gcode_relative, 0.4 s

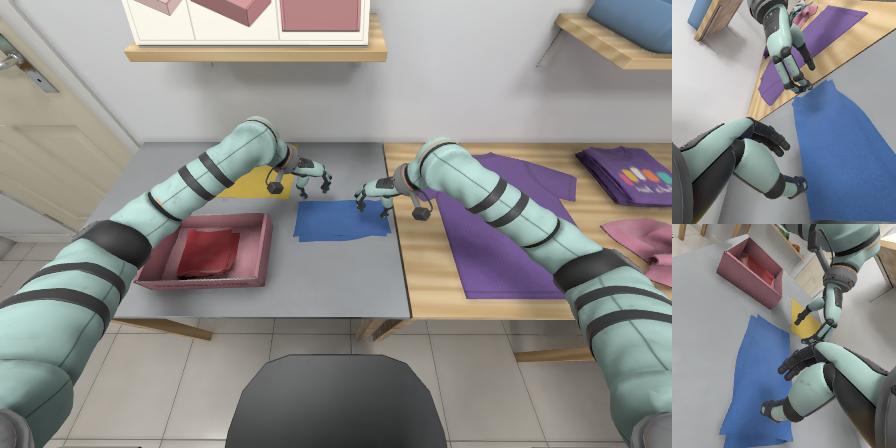R 506 -89 837, 0 0 -100, 43 90 0, 40, tips 12 13 105, 18 66 105, 3 66 105. L 566 56 837, 0 0 -100, -42 91 0, 40, tips 13 -13 104, 17 -65 105, 4 -66 105. Base. Head 0 45. Camera 181 0 1281, 54 0 -84, 0 -100 0

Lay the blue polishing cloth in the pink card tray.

T1 G91 G1 X-2.9 Y14.8 Z-7.5 A0.0 B0.0 C4.3 S40.1
T2 G91 G1 X0.8 Y-15.5 Z-6.6 A0.0 B0.1 C-3.9 S40.1
